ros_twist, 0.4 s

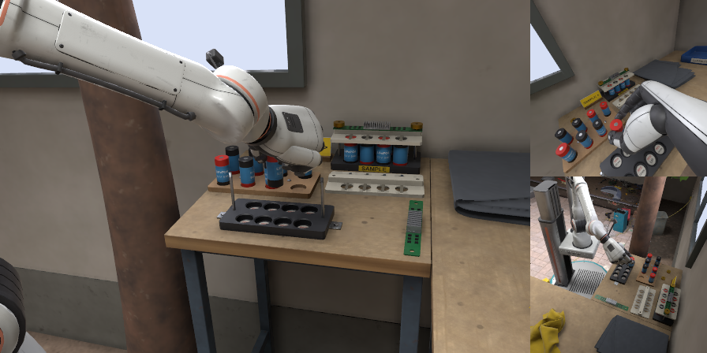R 496 -334 124, 66 31 -68, 42 -91 -1, 12, tips 21 42 176, 22 89 178, 9 62 91, -14 59 80, -31 59 73. Base. Camera -345 -410 438, 91 11 -39, 9 -99 -7

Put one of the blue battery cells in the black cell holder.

twist: {linear: {x: -0.039, y: 0.017, z: -0.069}, angular: {x: -0.01, y: 0.01, z: -0.04}}
gripper: {position: 0.000}
thumb: {thumb_x: 0.000, thumb_y: 0.000, thumb_z: 0.000}
index: {index_x: 0.000, index_y: 0.000, index_z: 0.000}
middle: {middle_x: 0.000, middle_y: 0.002, middle_z: -0.004}
ring: {ring_x: 0.000, ring_y: 0.000, ring_z: 0.000}
little: {little_x: 0.000, little_y: 0.000, little_z: 0.000}
cmd_vel: {linear: {x: 0.000, y: 0.000}, angular: {z: 0.000}}
